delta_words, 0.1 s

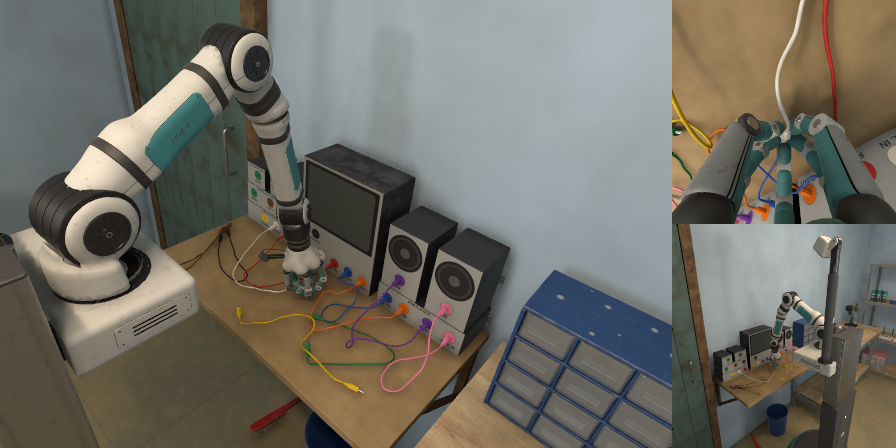R -28 810 897, 14 99 -1, 82 -11 57, 13, tips 0 -13 144, 16 -3 145, 7 10 146, -10 15 144, -10 -4 146. Base. Camera 853, 4 55 83, 100 -7 0

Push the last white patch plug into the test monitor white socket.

R away 6 ccw 16 close 13t500517489i473505482m484477479r513482487l525511479 B500500500
